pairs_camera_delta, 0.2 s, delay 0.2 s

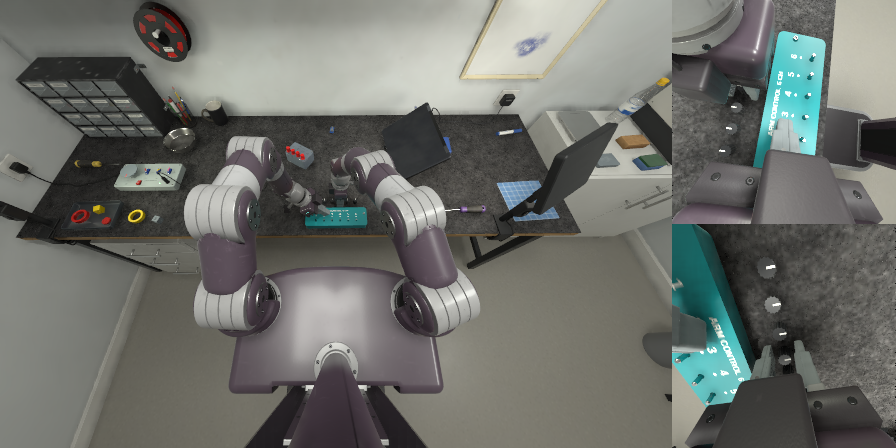R 17 -101 979, 0 43 90, -2 -90 43, 30. L -43 -47 916, 59 35 73, 1 90 -43, 0. Base. Head 0 64. Camera 852, 0 -44 -90

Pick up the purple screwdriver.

R: position x=-1 y=-9 z=-18 rotation rx=+0.0 ry=-0.1 rz=+0.1 | L: position x=+0 y=+5 z=+9 rotation rx=-0.2 ry=-0.8 rz=+0.3 | base forward=+0 left=+0 turn_left=+0.0
